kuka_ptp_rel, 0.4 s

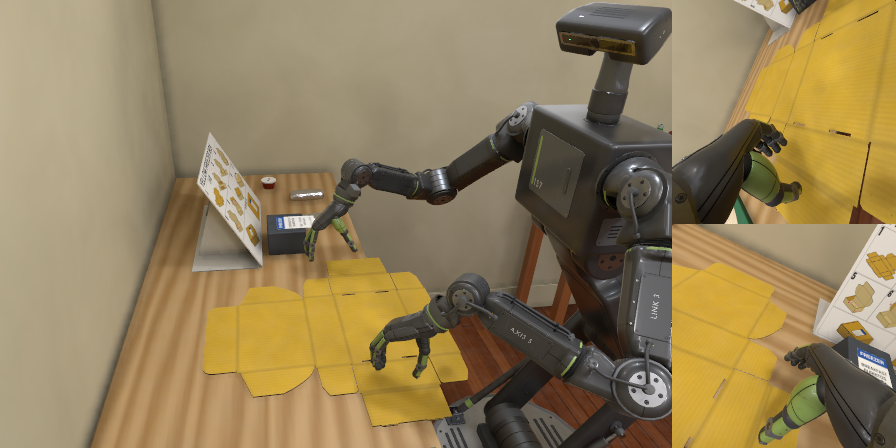R joints 32 31 -21 92 40 -82 31, 538 -227 873, -18 27 -94, 98 -6 -21, 96, tips 15 -12 123, 21 105 124, 4 106 125, -13 107 122, -28 104 102. L joints 20 38 -33 115 30 -71 2, 460 186 852, 12 18 -98, -80 59 1, 56, tips 15 -12 124, 21 -86 125, 4 -81 125, -12 -82 122, -27 -83 109. Torso joints 455. Base. Camera 714 904 1565, -14 -87 -47, -99 15 2

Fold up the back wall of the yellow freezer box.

R: PTP_REL {A1 2.57, A2 -3.31, A3 5.49, A4 -8.52, A5 5.08, A6 -0.41, A7 5.78}
L: PTP_REL {A1 0.70, A2 1.13, A3 -4.86, A4 3.48, A5 2.85, A6 4.15, A7 -10.29}
L: GRIP(51.5)
L: SET_thumb({thumb_x 0.0, thumb_y -1.5, thumb_z 0.0})
L: SET_index({index_x 0.0, index_y 1.3, index_z 0.4})
L: SET_middle({middle_x 0.0, middle_y 0.5, middle_z 0.1})
